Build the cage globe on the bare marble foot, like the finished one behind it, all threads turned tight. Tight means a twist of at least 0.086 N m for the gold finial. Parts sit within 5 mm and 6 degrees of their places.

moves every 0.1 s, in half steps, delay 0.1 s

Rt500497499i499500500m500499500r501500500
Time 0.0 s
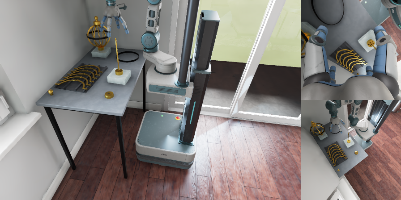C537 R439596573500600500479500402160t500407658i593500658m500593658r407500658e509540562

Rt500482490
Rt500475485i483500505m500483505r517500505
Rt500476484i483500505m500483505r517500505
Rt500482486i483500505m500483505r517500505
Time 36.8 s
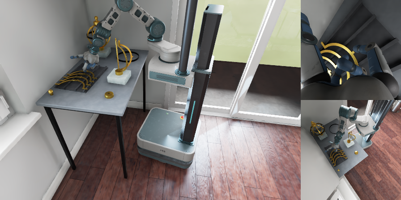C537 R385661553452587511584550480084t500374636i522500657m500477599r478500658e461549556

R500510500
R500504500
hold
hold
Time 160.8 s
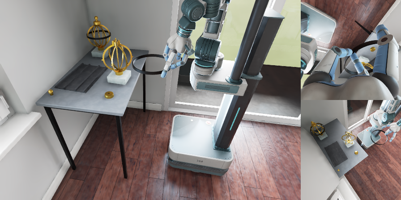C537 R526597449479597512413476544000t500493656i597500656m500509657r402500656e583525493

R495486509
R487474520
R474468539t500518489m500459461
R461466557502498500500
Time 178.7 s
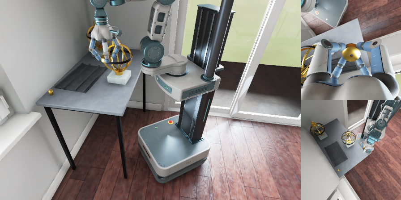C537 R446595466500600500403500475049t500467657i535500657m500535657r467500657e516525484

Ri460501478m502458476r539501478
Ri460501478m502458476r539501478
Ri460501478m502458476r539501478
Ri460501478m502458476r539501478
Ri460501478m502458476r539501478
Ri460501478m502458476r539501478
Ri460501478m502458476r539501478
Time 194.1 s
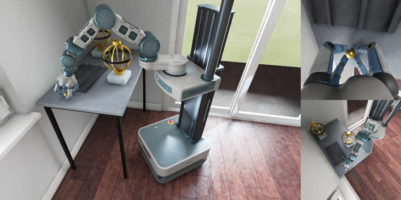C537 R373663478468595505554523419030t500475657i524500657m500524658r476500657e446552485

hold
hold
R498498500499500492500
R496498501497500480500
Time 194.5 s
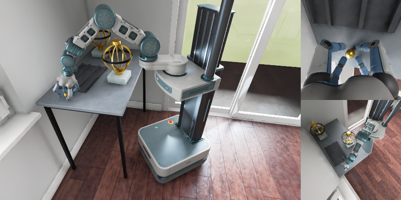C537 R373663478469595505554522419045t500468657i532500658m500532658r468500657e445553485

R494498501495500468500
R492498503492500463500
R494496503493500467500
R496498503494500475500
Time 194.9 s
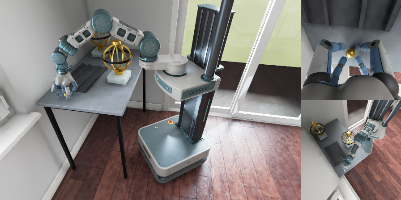C537 R372663478491600502557507418046t500468657i532500658m500532658r468500657e439563487

R498498500497500484500
hold
hold
hold
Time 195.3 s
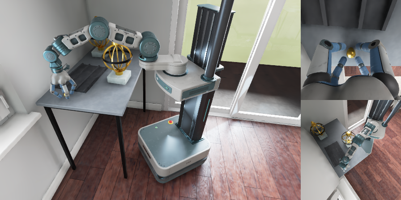C537 R372663478500600500558500418046t500468657i532500658m500532658r468500657e437567488

R500502500t500504501i495500500m500495500r504500501
hold
R500502500t500504500i495500500m500495500r504500500
Rt500506500i495500500m500495500r506500500
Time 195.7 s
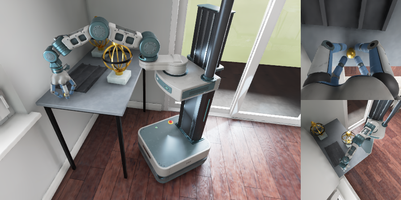C537 R372663478500600500558500418039t500471658i529500658m500529658r471500658e437567488

Rt500506500i495500500m500495500r506500500
Rt500505500i495500500m500495500
Rt500506500i495500500m500495500r506500500
Rt500506500i495500500m500495500r506500500
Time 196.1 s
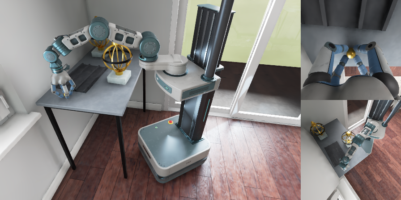C537 R372663478500600500558500418026t500478658i523500658m500523658r477500658e437567488

Rt500501500i499500500m500497500r506500500
R500494500t500503498i496500498m500496498r504500498
R500486500t500506496i491500495m500491495r508500495
R500472502i489500495m500489495r510500495
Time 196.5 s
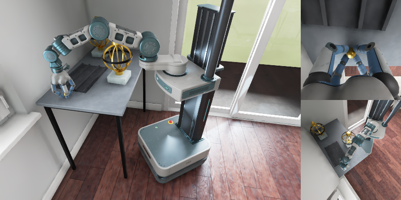C537 R372662478500600500558500418024t500479658i522500658m500522658r479500659e437567488

R500458502t500505498i492500497m500492496r508500496
R500452500i492500497
R500456500t500505498m500492496
R500470500r508500496
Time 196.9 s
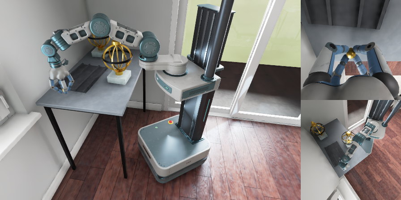C537 R372654478500600500558500418023t500479657i522500657m500522657r479500658e439563488

R500486500t500506498i490500496m500490496r509500496
Rt500507497i489500495m500489495r510500495
Rr511500495
hold
R500498500
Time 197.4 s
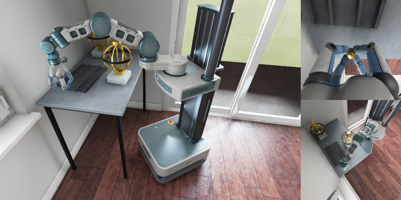C537 R372651478500600500558500418023t500480657i521500657m500521657r479500657e440562488

R506486501500498502500
R513470506
R529454514500496500500
R546444521500494498500
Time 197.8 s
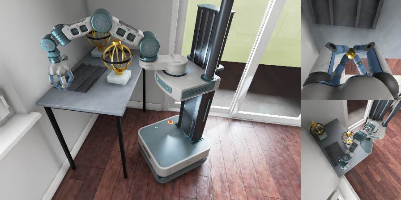C537 R375645480499600500559501419023t500480657i521500657m500521657r479500657e443555489

R564430530500492500500
R577420540500492500500
R589414550502490498500
R594414556502490498500
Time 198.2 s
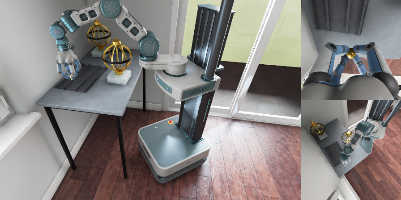C537 R388632487499600500563501422023t500480657i521500657m500521657r479500657e453542494

R595416560500488498500
R594418566500488498500
R590418569501488496500
R588418571501488496500
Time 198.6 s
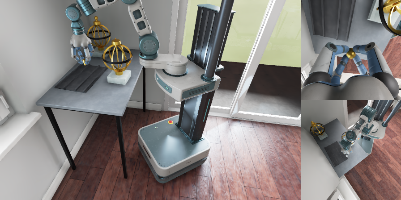C537 R408614500498600501569502428023t500480657i521500657m500521657r479500657e475528502

R588420571499486496500
R589420575500488498500
R587418575500488498500
R587418573499488496500
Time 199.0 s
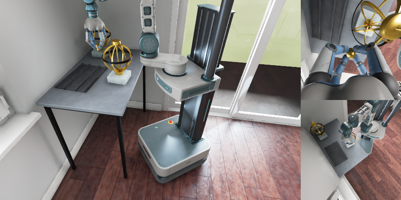C537 R426597516499600501576501435023t500480657i521500657m500521657r479500657e496524509

R586422569499490496500
R581432564500492498500
R569456552500494498500e554506520
R551486538500496498500e540504520
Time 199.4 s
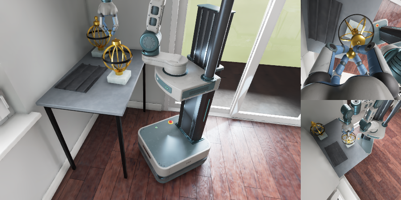C537 R443582530499600500580501440023t500480657i521500657m500521657r479500657e512525513

R528512522e523502517
R509526507
R500520500
hold
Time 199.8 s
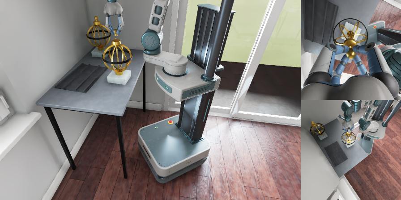C537 R448585534500600500581500441023t500480657i521500657m500521657r479500657e518525517

hold
hold
R498508498500498500500
R496516499
R498520498
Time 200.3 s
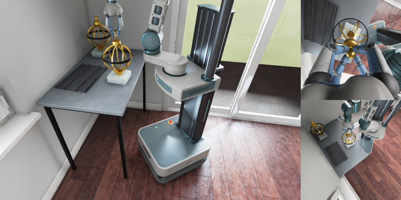C537 R448586534500600500581500441023t500480657i521500657m500521657r479500657e518525517

R498518498
hold
hold
hold
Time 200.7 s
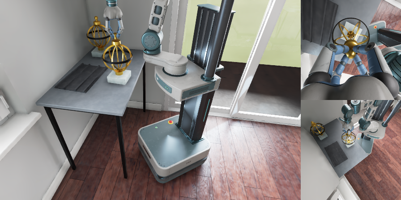C537 R448589533500600500581500442023t500480657i521500657m500521657r479500657e518525517

R500504500
R500508500500508500500m501489495
R500506500500548500500m501489495
R500500500500592500500i489500495m501489495
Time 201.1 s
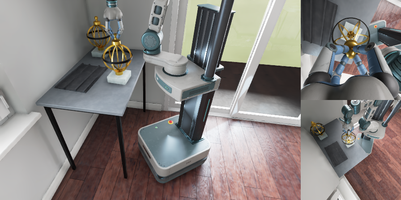C537 R448590533500600500577500437023t500480657i521500657m500521657r479500657e518525517

R500500500500614500500m501489495
R500500500500618500500m501489495
R500500500500618500500m501489495
R500500500500618500500m501489495
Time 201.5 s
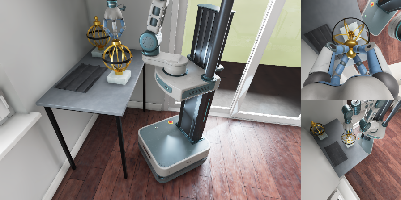C537 R448590533500600500507500400023t500480657i521500657m500521657r479500657e516526511

R500500500500618498500m501489495
R500500500500618498500m501489495
R500500500500618500500m501489495
R500500500500618500500m501489496
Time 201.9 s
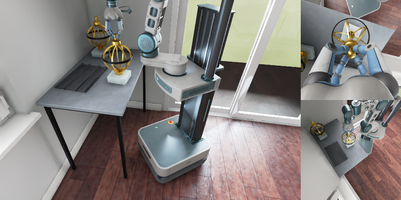C537 R448590533500600500421500439023t500480657i521500657m500521657r479500657e513525503

R500500500500618500500m501489496
R500500500500618500500m501489495
R500500500500618500500m501489495
R498500500500618500500m501489495
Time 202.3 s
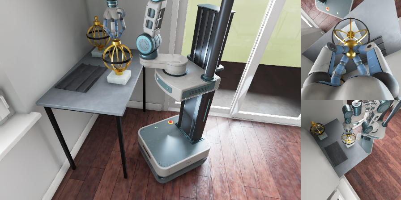C537 R448590533500600500400500510023t500480657i521500657m500521657r479500657e511525498

R498500500500618500500m501490495
R500500500500618500500m501490495
R498500500500618500500m501490495
R498500502500618500500m502490496
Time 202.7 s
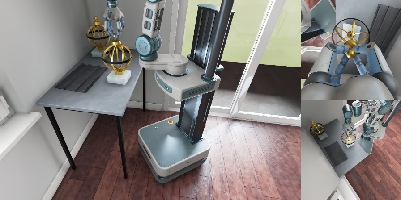C537 R448591533500600500452500588023t500479657i521500657m500521657r479500657e507525492

R498500502500618500500m502490496
R498500502500618500500m502490496
R500500502500618500500m502490496
R500500502500618500500m502490496
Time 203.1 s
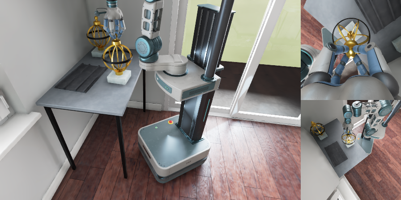C537 R448591533500600500526500597023t500479657i521500657m500521657r479500657e505524490

R500500502500618500500m502490495
R500500502500618500500m502490495
R500500502500618500500m502490496
R500500502500618500500m502490496
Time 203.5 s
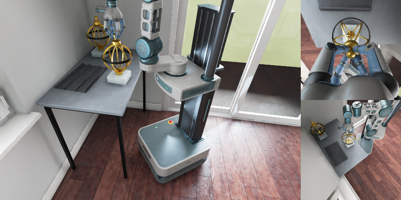C537 R448591533500600499594500533023t500479657i521500657m500521657r479500657e503524487

R500500502500618500500m502490496
R500500502502610498500m502490495
R500500502500570498500m502490495
R500500502500526500500m502490495
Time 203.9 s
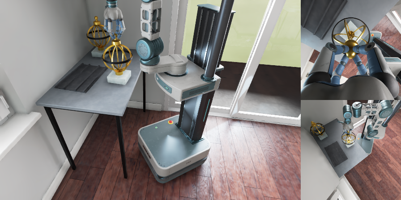C537 R448591533500600500594499465023t500479657i521500657m500521657r479500657e501524486

Rm502489496
Rm502489496
Rm502490496
R500500502500500500500t500503499i494500498m501495498r506500498
Rt500501500i501500500m500500499r501500500
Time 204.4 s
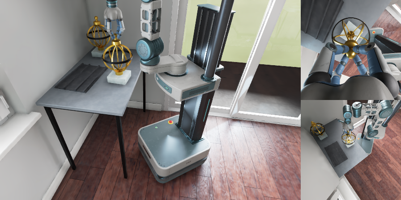C537 R448591533500600500592500460023t500479657i521500657m500521657r479500657e501524485

Rt500498500i502500500m500502500r498500500
Rt500496500i504500500m500504500r496500500
Rt500495500i504500500m500504500r496500500
hold
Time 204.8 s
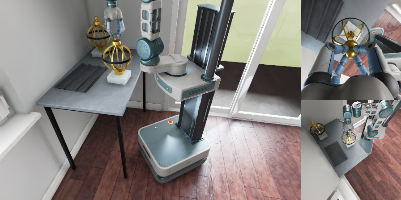C537 R448591534500600500591500459029t500476657i524500657m500524658r476500658e501524485

Rt500498500m500501500r498500500
R500500498m500501500
R500500498500474500500t500499500i501500500
R500500500500428500500
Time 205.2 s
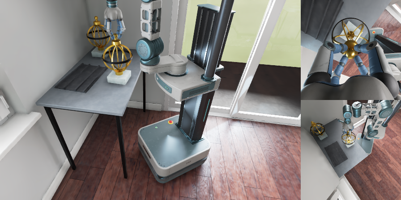C537 R448591533500600500592500462034t500474658i526500658m500527658r474500658e501524485

R500500500500396500500
R500500500500386500500
R500500500500384500500
R500500500500382500500
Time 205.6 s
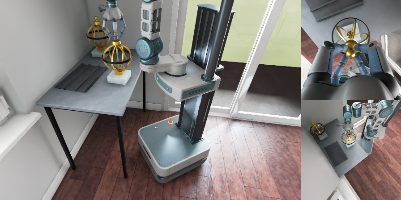C537 R448591533500600500594500534035t500473658i527500658m500527658r473500658e502524486

R500500500500382500500
R500500500500384500500
R500500500498384500500
R500500500498384500500
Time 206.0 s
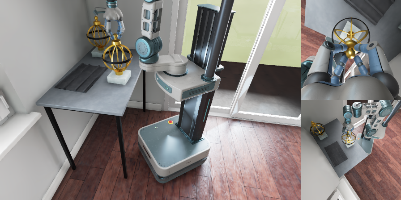C537 R448591533500600500536500593035t500473658i527500658m500527658r473500658e504524488

R500500500500382500500
R500500500500382500500
R500500502500384500500
R500500502500384500500
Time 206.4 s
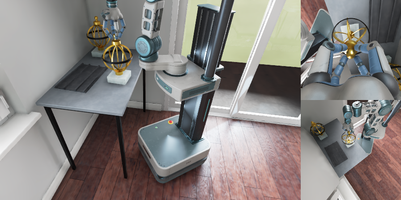C537 R448591533500600500452500588035t500473658i527500658m500527658r473500658e506525491

R500500500500384500500
R500500500500384500500e516504526
R500500500500384500500
R502500500500384500500
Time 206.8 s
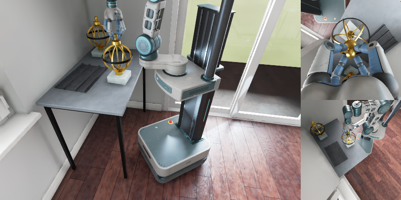C537 R448591533500600500402500522035t500473658i527500658m500527658r473500658e509525495

R500500498500384500500
R500500500500384500500
R500500502500382500500
R500500500500382500500
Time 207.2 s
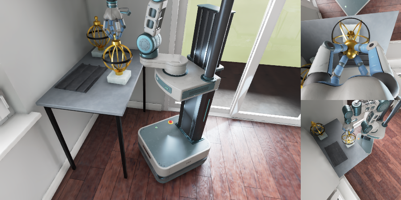C537 R448591534500600500419500441035t500473658i527500658m500527658r473500658e512526501

R500500498500384500500
R500500500500384500500
R500498500500384500500
R500498500500384500500
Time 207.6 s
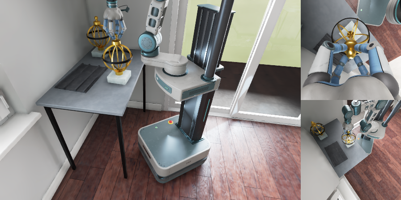C537 R448591533500600500503500400035t500473658i527500658m500527658r473500658e516526509

R500500500500410500500
R500500502500454500500
R500500500
hold
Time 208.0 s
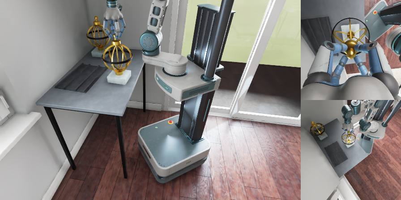C537 R448591534500600500544500410035t500473658i527500658m500527658r473500658e517526513

hold
Rt500505500i495500500m500495500r506500500
hold
Rt500506500i495500500m500495500r506500500
Rt500506500i495500500m500495500r507500499
